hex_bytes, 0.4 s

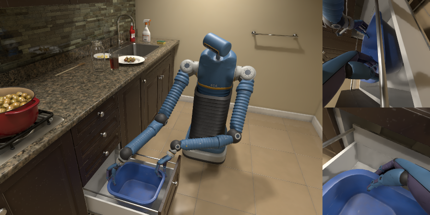R -310 1185 1059, 3 89 -45, -93 19 31, 7, tips 13 27 146, 20 49 141, 5 49 142, -11 48 138. L 45 1170 1127, 5 90 -43, 96 6 26, 26, tips 14 -22 146, 22 -61 142, 6 -64 142, -11 -65 137. Camera 1335, 1 47 88, 100 -3 0

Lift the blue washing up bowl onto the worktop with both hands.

9BE60247F800800801FFF8008008008008008008008008008008008005958AB47F7EC7F9802E7E800800800800800800800800800800800800
